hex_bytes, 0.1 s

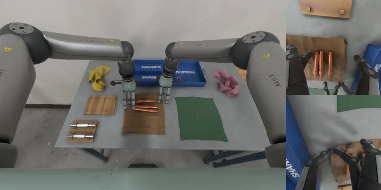R 121 639 475, -11 99 -10, 1 -10 -100, 0, tips 0 -10 145, 23 77 145, 0 5 145, -23 77 145. L -74 600 424, 1 100 -1, 1 1 100, 112, tips 0 66 145, 23 -98 133, 0 -64 147, -23 -100 131. Base. Head 0 54. Camera 669, 0 82 58, 100 0 0

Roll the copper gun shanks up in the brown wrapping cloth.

80080080080C807800FFF80080080080080080080080080080080080081080580D8008008002CB80080080080080080080080E7FE800800800800800800800800
